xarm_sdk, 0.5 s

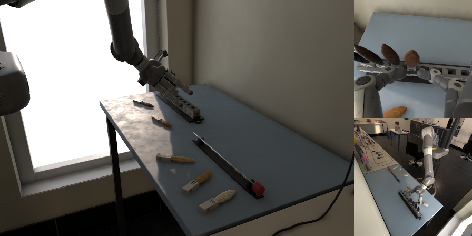R 723 355 62, 69 -2 -72, -3 -100 0, 21, tips 0 -26 159, 30 125 157, 0 18 160, -30 123 159. Camera 129 -786 500, 43 81 -40, 88 -48 -2
arm.set_servo_cartesian([723.2, 355.2, 62.2, -179.7, -43.8, -1.7])
arm.set_gripper_position(117)
arm.move_thumb(0.0, -25.7, 158.6)
arm.move_index(30.3, 124.6, 156.9)
arm.move_middle(0.0, 18.5, 160.2)
arm.move_ring(-30.3, 122.9, 158.5)

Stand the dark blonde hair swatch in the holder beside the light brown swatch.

arm.set_servo_cartesian([723.5, 355.1, 62.4, -179.7, -43.9, -1.8])
arm.set_gripper_position(125)
arm.move_thumb(0.0, -23.9, 157.5)
arm.move_index(30.3, 124.3, 157.1)
arm.move_middle(0.0, 21.8, 160.2)
arm.move_ring(-30.3, 123.9, 157.5)
